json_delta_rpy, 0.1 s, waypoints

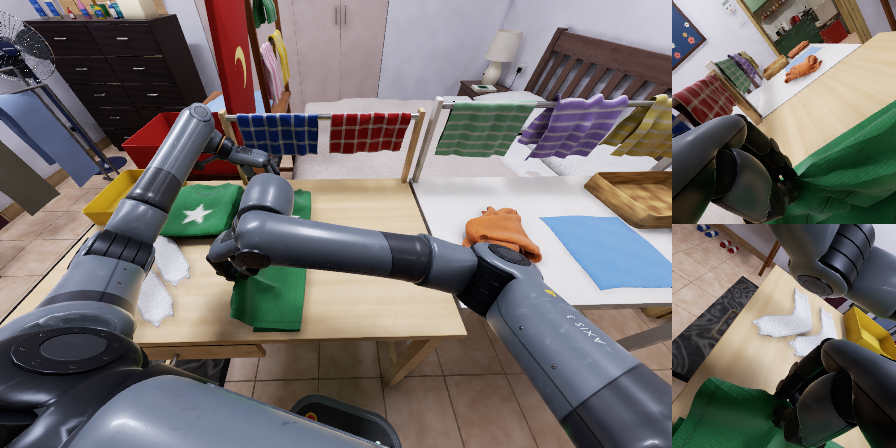R 320 278 876, 0 -5 -100, -12 99 -5, 0, tips 17 44 121, 25 58 125, 6 58 124, -13 52 121. L 614 362 875, 7 -24 -97, -34 91 -25, 0, tips 18 -43 121, 25 -59 125, 6 -57 125, -13 -51 121. Base. Head 15 47. Camera 127 21 1305, 66 18 -73, 26 -97 0

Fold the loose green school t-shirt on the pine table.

{"right": {"position": {"x": -2.6, "y": 7.3, "z": -8.7}, "rotation": {"roll": -0.1, "pitch": 0.1, "yaw": -0.2}, "grip": 0.01, "thumb": {"thumb_x": 3.7, "thumb_y": 24.7, "thumb_z": -13.0}, "index": {"index_x": -1.9, "index_y": -19.3, "index_z": -9.0}, "middle": {"middle_x": 0.0, "middle_y": -10.5, "middle_z": -5.0}, "ring": {"ring_x": -0.1, "ring_y": -0.4, "ring_z": -0.1}}, "left": {"position": {"x": -2.0, "y": 7.9, "z": -8.2}, "rotation": {"roll": 1.8, "pitch": 0.6, "yaw": 0.0}, "thumb": {"thumb_x": 3.0, "thumb_y": -25.7, "thumb_z": -13.4}, "index": {"index_x": -2.0, "index_y": 22.9, "index_z": -10.1}, "middle": {"middle_x": 0.0, "middle_y": 10.8, "middle_z": -5.3}, "ring": {"ring_x": -0.1, "ring_y": 0.2, "ring_z": 0.0}}, "base": {"forward": 0.4, "left": 0.0, "turn_left": 0.1}}
